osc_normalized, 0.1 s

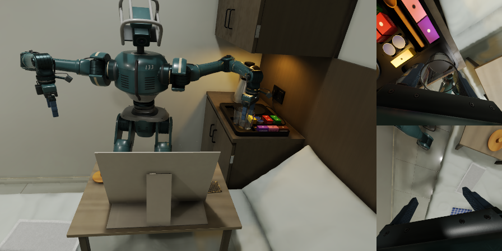R 361 -328 1057, 0 0 -100, 79 61 0, 110. L 174 588 1012, -2 0 -100, 79 -61 -2, 75. Base. Camera 1298 257 1494, -89 2 -45, -1 100 7

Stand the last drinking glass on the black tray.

[0.000, 0.000, 0.000, 0.000, 0.000, 0.000, -1.00, 0.001, 0.004, -0.035, 0.000, 0.000, 0.000, -0.27, 0.000, 0.000, 0.000]
